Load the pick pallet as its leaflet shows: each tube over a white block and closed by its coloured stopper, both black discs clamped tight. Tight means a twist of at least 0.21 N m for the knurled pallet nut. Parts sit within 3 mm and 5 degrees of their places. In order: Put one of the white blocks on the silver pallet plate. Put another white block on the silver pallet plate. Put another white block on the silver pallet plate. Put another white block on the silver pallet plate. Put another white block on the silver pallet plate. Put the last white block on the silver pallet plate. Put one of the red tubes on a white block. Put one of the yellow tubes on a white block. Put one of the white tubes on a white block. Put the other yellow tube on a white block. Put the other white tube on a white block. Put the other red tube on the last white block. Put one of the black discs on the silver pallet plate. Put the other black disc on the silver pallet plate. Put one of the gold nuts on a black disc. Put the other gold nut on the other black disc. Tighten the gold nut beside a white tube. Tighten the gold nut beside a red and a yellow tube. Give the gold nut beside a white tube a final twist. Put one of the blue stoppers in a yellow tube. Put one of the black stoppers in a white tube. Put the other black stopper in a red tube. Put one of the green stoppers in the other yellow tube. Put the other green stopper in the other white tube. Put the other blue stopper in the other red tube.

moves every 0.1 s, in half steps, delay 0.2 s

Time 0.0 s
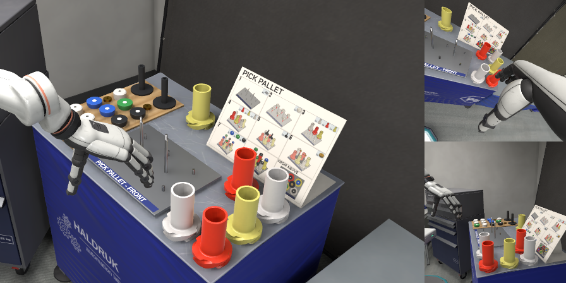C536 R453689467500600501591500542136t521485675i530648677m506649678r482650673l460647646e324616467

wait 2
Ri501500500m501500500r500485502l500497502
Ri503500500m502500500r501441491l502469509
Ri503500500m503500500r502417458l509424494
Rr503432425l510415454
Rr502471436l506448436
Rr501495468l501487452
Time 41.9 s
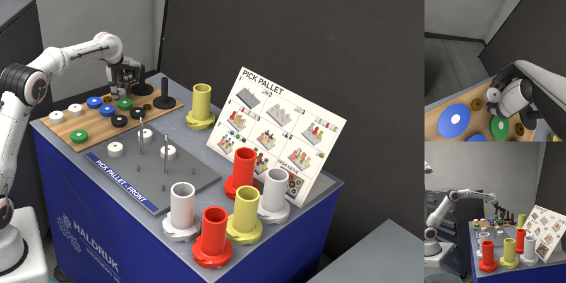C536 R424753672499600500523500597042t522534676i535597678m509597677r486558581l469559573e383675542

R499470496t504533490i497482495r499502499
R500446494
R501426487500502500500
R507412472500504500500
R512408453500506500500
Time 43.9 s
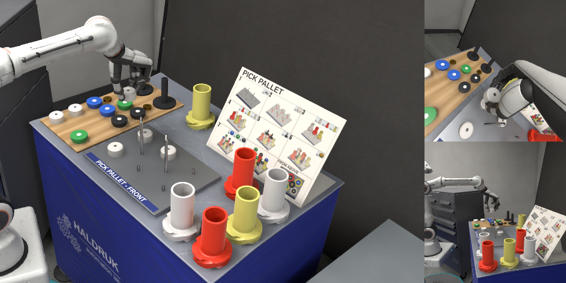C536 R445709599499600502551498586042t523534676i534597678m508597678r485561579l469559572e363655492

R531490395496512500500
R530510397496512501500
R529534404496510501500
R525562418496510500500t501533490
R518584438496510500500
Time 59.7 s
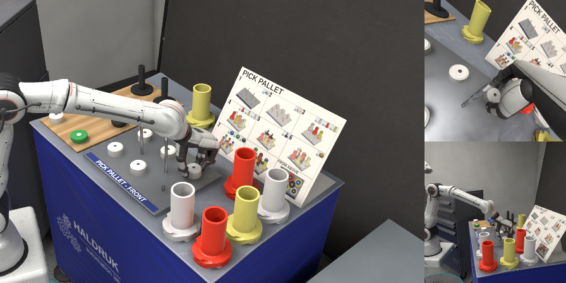C536 R501751559500600501569500573043t522533676i534597678m509598678r486561580l469559572e388659499

R499496498t500499500i500502500m500502500
R499480498t500498500i500502500m500502500
R499460498t500495500i500506500m500505500r500499502l500499502
R497434499t500490500i500511500m500510500r500500505
R497416499t500492500r500497508l500499506
R494400502t500496500r500499504l502496506
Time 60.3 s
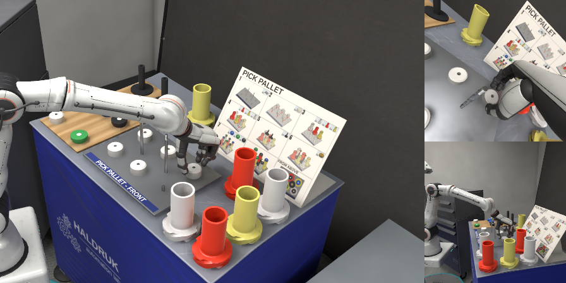C536 R501743559499600501569500573059t521526677i534606678m510606678r486561582l469558574e386659499

R487392505r500496506l501498507
R474396512i499500500r500497505l501499506
R460404519m499500500
R439418531r500500503
R423436539r500501502l500500501
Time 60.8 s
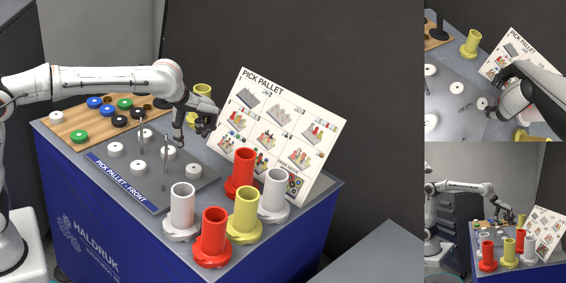C536 R497719561500600501569500573068t521522677i534611678m510611678r486556591l470555583e382658498

R412462545
R407480547
R403496549501500502500
R401506549
R405510548
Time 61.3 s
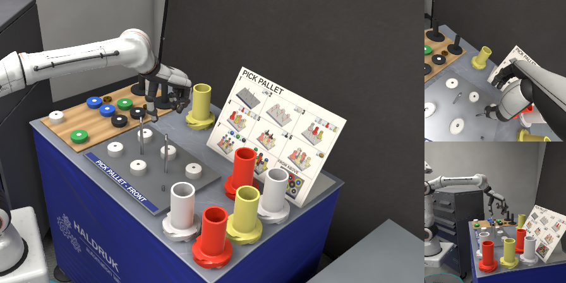C536 R475707573500600500569500573068t521522677i533611678m509611678r486557593l469555584e368656494

R407512547501500502500
R406512545
R402512547
R405512548l501500500
R405514548501500502500
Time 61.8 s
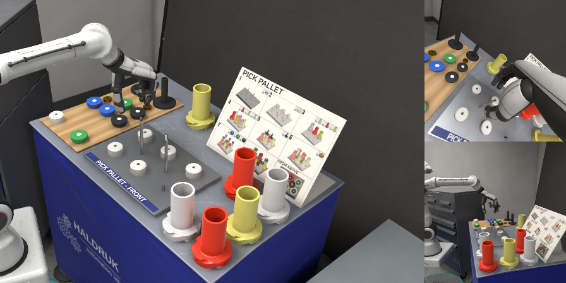C536 R448710586500600500569500572068t521522677i533611678m509611678r486557593l469555584e357656486

R405512548
R405512548
R405512548
R405514548
R405514548
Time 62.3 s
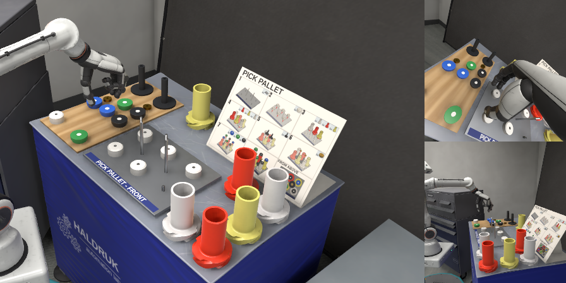C536 R421714600500600500570500572068t521522677i533611678m509611678r486557594l470555584e356656480

R407512547501500502500
R407512547
R407518547
R408528547
R415540542
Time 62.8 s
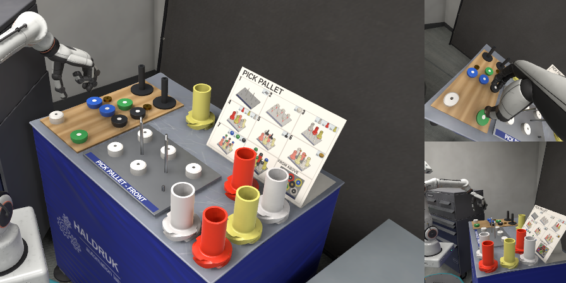C536 R392719615500600500570500571068t521522677i533611678m509611678r486557594l470555584e362656484

R430560535
R446574526501500504500
R467574514
R483568506
R496550501501500502500
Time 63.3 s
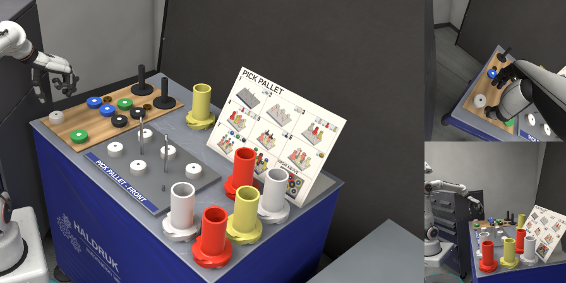C536 R375733623500600499570501571068t521522677i533611678m509611678r486557594l470555584e362655493

R500532500
R501514497
R501504497
hold
hold
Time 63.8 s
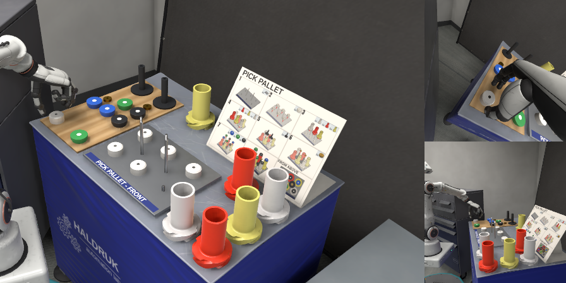C536 R373743624499600499571501571068t521522677i533611678m509611678r486557594l470555584e362655496

hold
hold
R503498497
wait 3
R501512502t500505500i500495500m500495500
R503524503501502497500
R503534501t500505500i500494500m500495500
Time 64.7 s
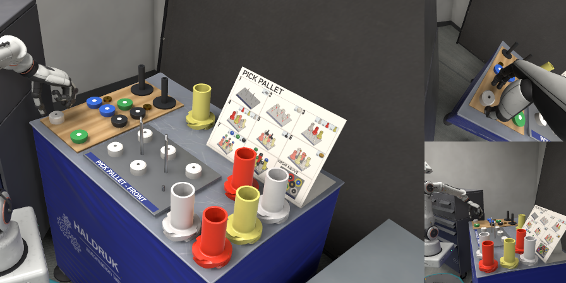C536 R374744624499600500571501571065t521523677i533609678m509610678r486557594l470555584e362655497

R500534500500500500500t500505500i500494500m500495500
R500526500i500494500m500495500
R501518497t500504500i500494500m500495500
R501508497t500505500i500494500m500495500
Rt500505500i500498500m500495500
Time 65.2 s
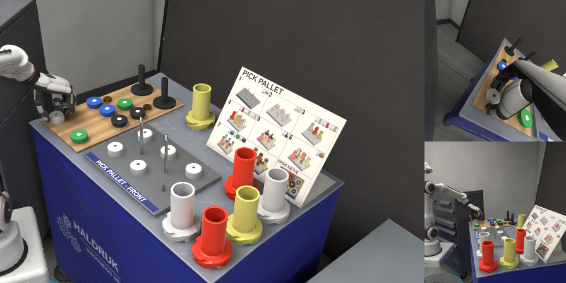C536 R374752625500600499571501570049t521530677i533599678m509601678r486557594l470555584e362656500

Rt500500499m500499500
Rt501513497i499493498m500495498r500500498l500500499
Rt502526494i499486497m500489496r500500496l500500496
Rt503535490i498482495m500485494r500500496l501501496
Rr500500496l501501496
Ri498482495m499484494r500500496l501501496
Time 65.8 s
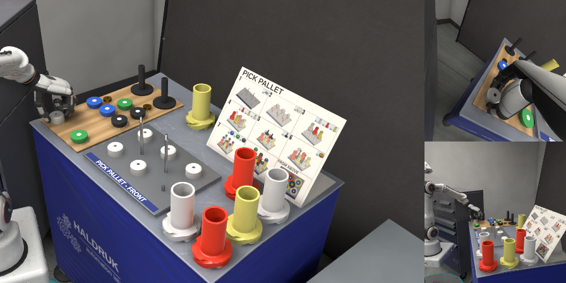C536 R374753625500600499571501570043t521533676i534597678m509598678r486557590l470556581e362656500

R501496497r500501496
R501482497r500501496l500501497
R501462497i497482495r500501496l500501497
R506436493
R514418486t504533491r499501497l500501497
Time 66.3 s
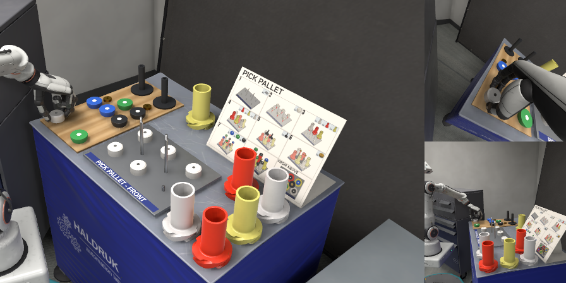C536 R374750625500600500571500570043t521534676i535597678m508598677r486557584l470557576e362656499

R531412474
R547418459r499502498l500501498
R563436447
R573454437
R578470433r500502499
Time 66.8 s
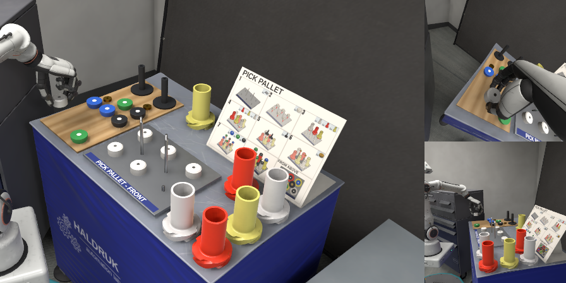C536 R382729618500600500571500571043t521533676i534597678m508598677r486559580l469559573e362655489

R581476430500498500500
R583480429
R584478428
R583478431
R581478430
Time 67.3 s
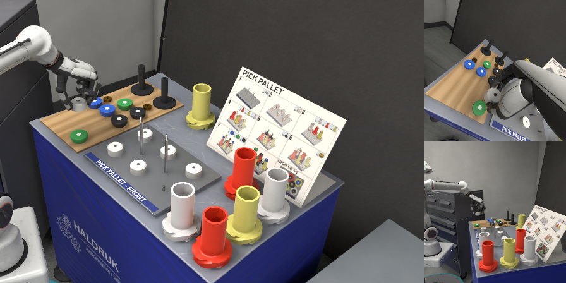C536 R406721598498600501570500572043t521533676i534597678m508598677r486561580l469559572e356658471

R581480430
R583480429
R583480431
R583480429
R581480430497500497500
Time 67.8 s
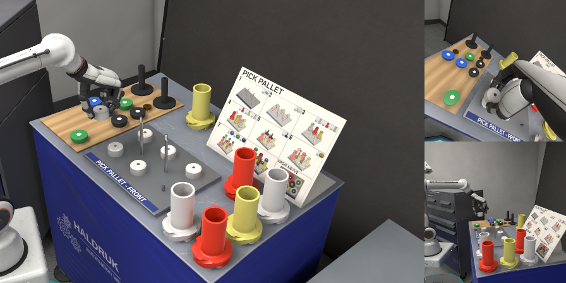C536 R427716581498600501570500572043t521533676i534597678m508598677r486561580l469559572e347659469

R583480431
R583480431497500499500
R581480432
R583486429499500498500
R581496430
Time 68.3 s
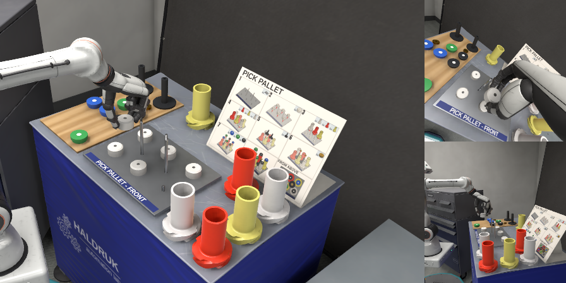C536 R449710562499600501569500572043t521533676i534597678m508598677r486561580l469559572e343658478

R579512432497500499500
R578530435
R567554443
R553576453499500498500
R535590468
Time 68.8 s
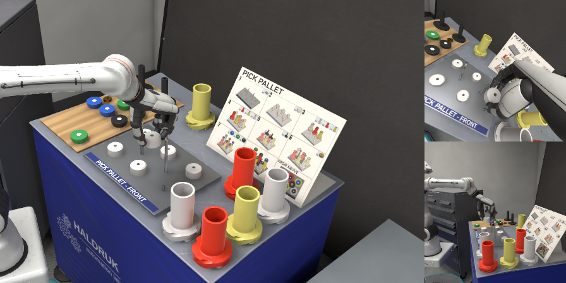C536 R472714543499600501569499573043t521533676i534597678m508598677r486561580l469559572e352656488

R521594482
R510588492
R501572497
R498552501
R498532501
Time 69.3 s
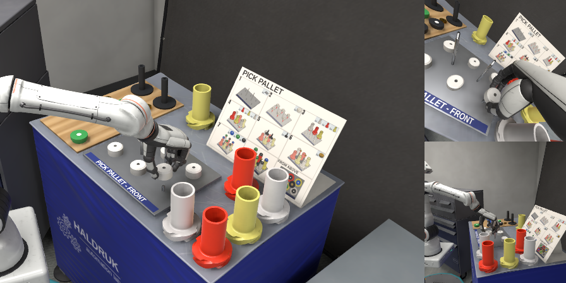C536 R479737537499600501569499573043t521533676i534597678m508598677r486561580l469559572e360655491

R498516501
hold
hold
hold
hold
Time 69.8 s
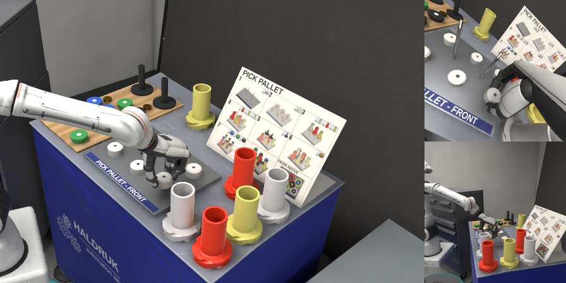C536 R479744537500600501569499573043t521533676i534597678m508598677r486561580l469559572e361655491

hold
R497498499
R496498501
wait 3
R499500498
R500504496
R500506496
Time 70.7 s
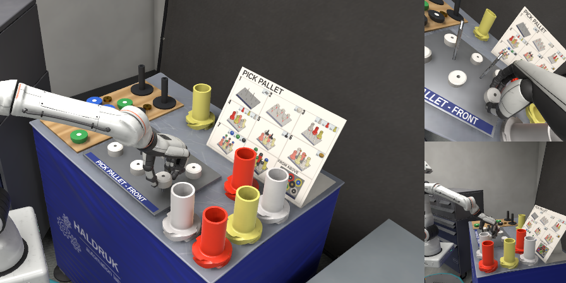C536 R479744537500600501569499573043t521533676i534597678m508598677r486561580l469559572e361655491

R499508498
R497510499
R497510499
R500510500
R500510500t502533491i497481495m501484495
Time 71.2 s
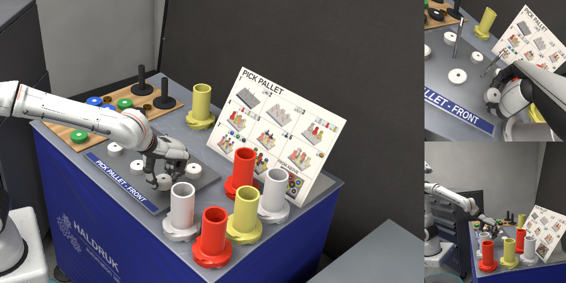C536 R479746537500600501569499573043t521533676i534597678m508598677r486561580l469559572e361655491

R500510500
R500508500
R499510498
R497510499
R499510498
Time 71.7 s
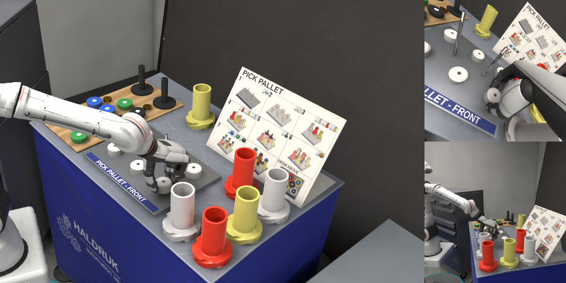C536 R479749537500600501569499573043t520533676i534596678m510598678r486561580l469559572e362655491

R499510498
R499508498t504534491
hold
hold
Rt502517497i498491498m499492498
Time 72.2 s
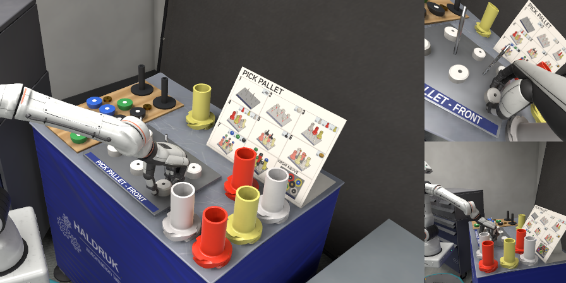C536 R479751537500600501569499573043t520533676i534596678m510598678r486561580l469559572e363655491

R500502500t499500500i500499500m500499500
R499500498t500499500i500501500m500501500
R497498499t500499500i500502500m500502500
R497490499t500499500i500502500m500502500
R499482498t500498500i500502500m500502500
R500478500t501493500i500509500m500508500r500498505l501498504
R500482500t501495500m500507500l500498505
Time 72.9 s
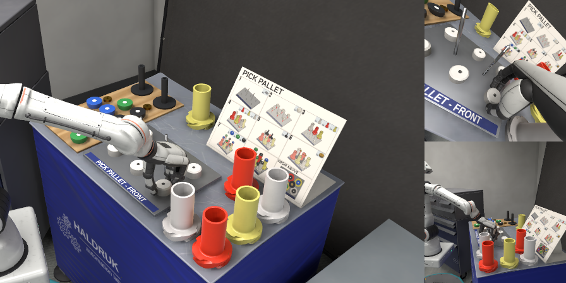C536 R479750537500600501569499573049t520530677i534599678m509601678r486561580l469559572e363655491

R500488500t501498500i500505500m500504500r500496506l501497505
Rr500498507l501499506
Rr500499506l500500505
Rr500501505l500500504
Rr500500503l500500503
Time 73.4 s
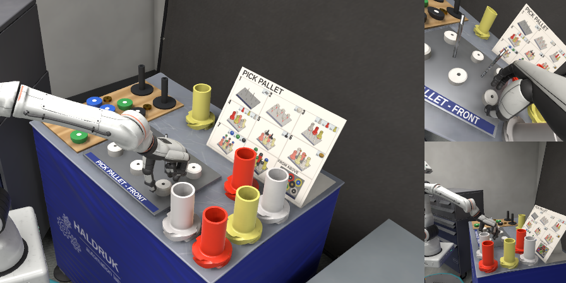C536 R479747537500600501569499573061t521526677i534607678m509607678r486557589l470556580e362655491

R499492498r500500503e500494500
R499482498l501500502e500482500
R499468498e500468500
R497458499e500460500
R498450501e498458501
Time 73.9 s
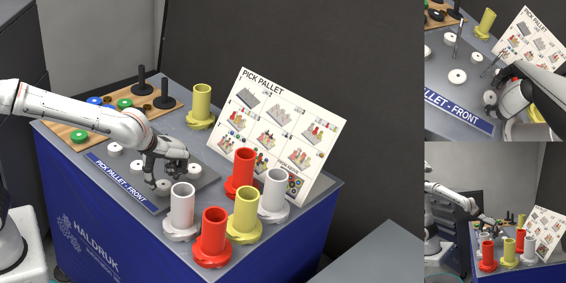C536 R479744537500600501569499573060t521526677i534607678m509607678r486557594l470556585e362654491

R500448500e500458500
R499452498e500458500
R499458498e502458499
R498456501e500458500
R500456500e500458500
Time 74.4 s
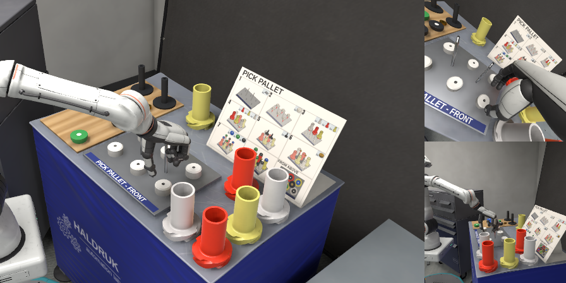C536 R479731537500600501569499573060t521526677i534607678m509607678r486557594l470556585e361642491

R499458498e500458500
R499460498e502458499
R497458499e500458500
R500456500e500458500
R500460500e502460499
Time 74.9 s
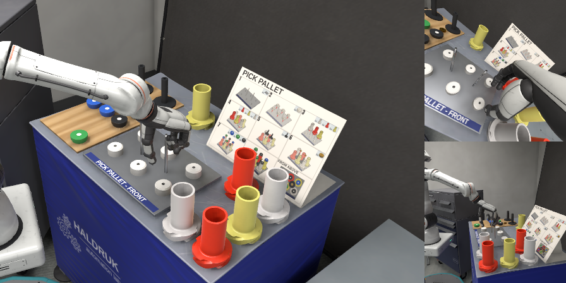C536 R479718537500600501569499573060t521526677i534607678m509607678r486557594l470556585e361628491

R499460498e502460499
R497462499e500458500
R497468499e503458501
R500480500e504470500
hold
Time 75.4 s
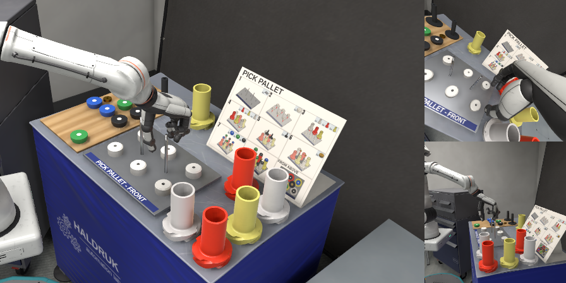C536 R479708537500600501569499573060t521526677i534607678m509607678r486557594l470556585e361619491

hold
hold
hold
hold
R499482498t500497500i500503500m500503500
R504466499t500491500i500509500m500509500
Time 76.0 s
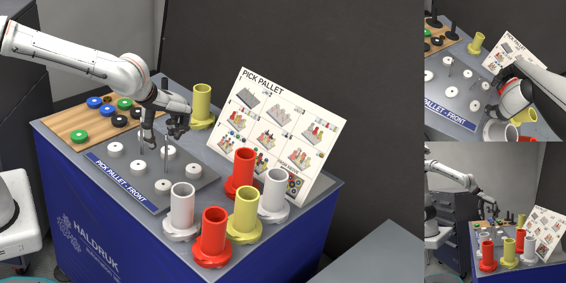C536 R479707537500600501569499573060t521526677i534607678m509607678r486557594l470556585e362615491

R518448502500498500500t500488500i499512500m500512500
R536440506500496500500
R565458508498494501500
R590486512500492500500
R601508514501492502500
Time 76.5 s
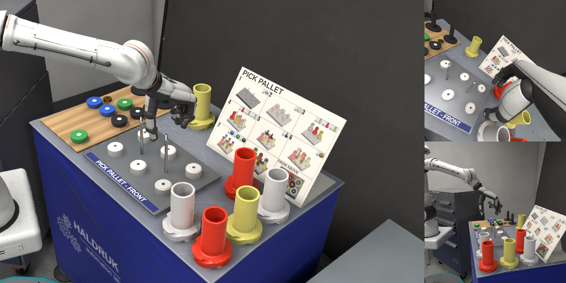C536 R483697538501600501568499574083t521515677i533619678m509619678r486557594l470556585e364615491

R598516513500492500500
R598520513501492497500
R598522513501492497500
R598522513501494497500
R598522513501494497500
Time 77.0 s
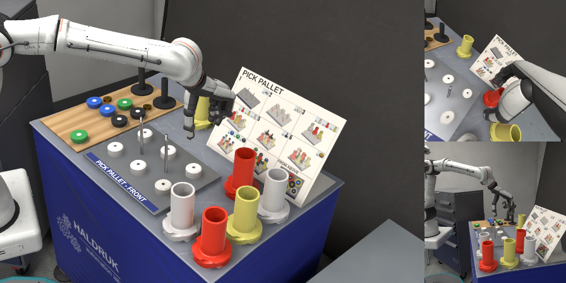C536 R509698542499600500561501579085t521513677i533620678m509620678r486557594l470556585e392621496

R592528513503494497500
R581538511503494497500
R556548507500496496500
R533552503500496496500
R513540501
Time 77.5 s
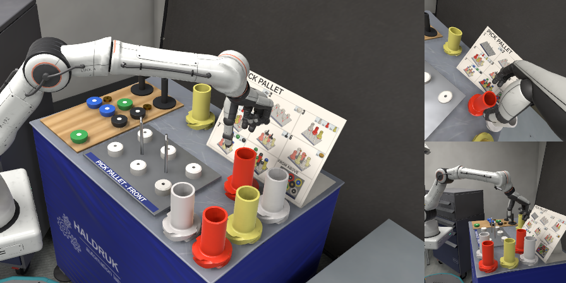C536 R535706545498600501556501583085t521513677i533620678m509620678r486557594l470556585e419636499

R503530501
R498514501
hold
hold
hold
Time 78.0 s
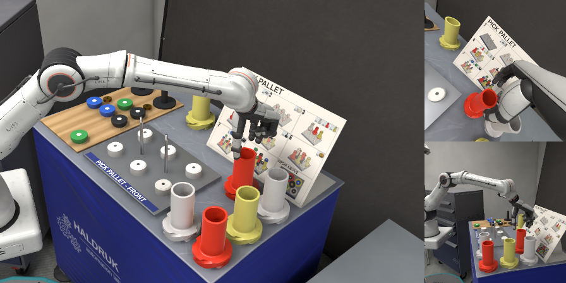C536 R540716546499600501554500584085t521513677i533620678m509620678r486557594l470556585e424641500

R498508501t500505500i500498500m500497500
R498520501t500507500i500496500m500495500
R498534501m500495500
R499538498t500504500i500496500m500495500
R497538499t500503500i500495500m500495500
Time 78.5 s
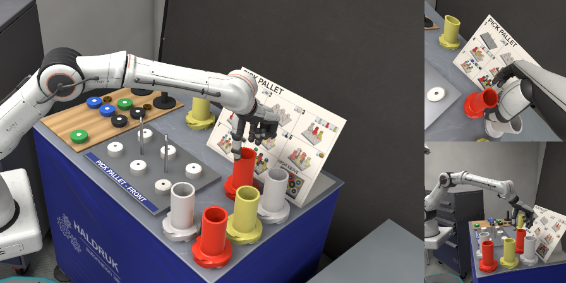C536 R540718546500600501554499584079t521517677i533618678m509617678r486557594l470556585e424641500

R497532499t500503500m500494500
R497520499t500503500i501495500m500494500
R497510499t500504500i501495500m500494500
R497504499t500504500i500494500m500494500
Rt500499500i500494500m500499500
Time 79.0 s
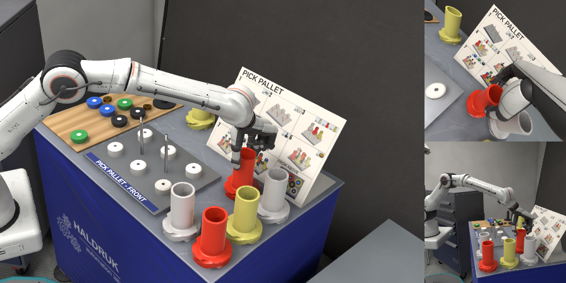C536 R540728546500600501554500584064t521523677i534610678m509607678r486557594l470556585e426642500

Ri500494500
Rt500506499i500497499m500496499r500500499
Rt501521497i499492498m499490497r500500496l500500497
Rt503533493i498487497m499485495l501500496
Rt503536492i498484497m499484495r500500496
